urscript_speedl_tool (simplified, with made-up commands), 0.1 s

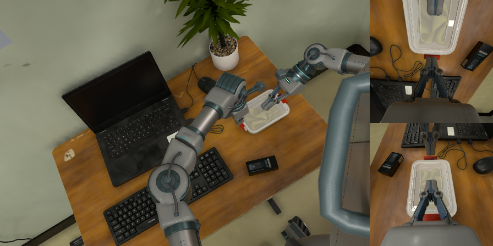R 55 1004 527, -74 55 -39, -48 -2 88, 0. L -39 989 477, 3 100 2, 48 0 -88, 0. Camera 1072, -20 88 43, 98 22 0

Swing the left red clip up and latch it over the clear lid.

right: speedl(in_tool([0.000, 0.000, 0.000, 0.00, 0.00, 0.00]), a=5)
right: rq_move(254)
left: speedl(in_tool([0.008, -0.005, 0.005, 0.00, 0.00, 0.00]), a=5)
left: rq_move(254)
